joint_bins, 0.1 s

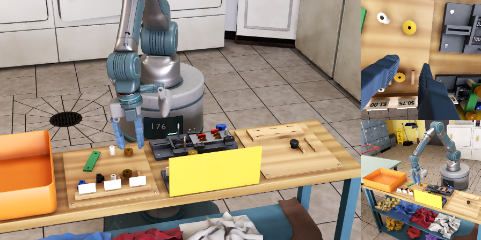R joints 14 28 105 9 49 -15, 546 -101 885, 1 12 -99, 9 99 12, 38. Torso joints 93. Base. Camera 1927 -116 1725, -87 9 -48, 10 99 0

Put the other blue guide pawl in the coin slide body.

135 137 113 128 136 127 108 128 128 128 128
